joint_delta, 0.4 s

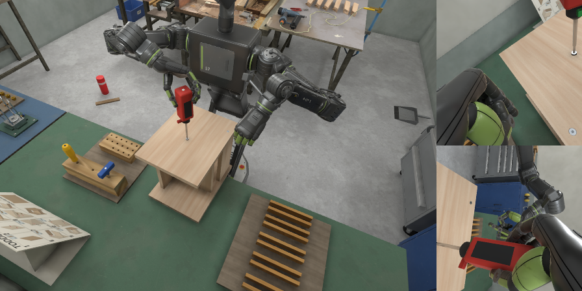R joints 105 18 -71 72 128 -72 -91, 498 69 1283, 46 48 -74, -73 68 -1, 38, tips 23 21 125, 20 73 125, 3 76 127, -14 69 121, -28 81 110. L joints 76 66 -47 116 84 -83 39, 455 246 1153, -4 -21 -98, -98 21 -1, 0, tips 21 -44 80, 18 -48 125, 7 -44 74, -10 -40 67, -22 -39 59. Torso joints 459. Base. Camera 995 379 1778, -60 -22 -77, -41 91 6

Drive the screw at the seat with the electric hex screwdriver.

R505503494507491510521484t508546479i500476493m501484496r501496499l501500500 Lt500499501i499499500m500500500r500500500l500500500 B500500500
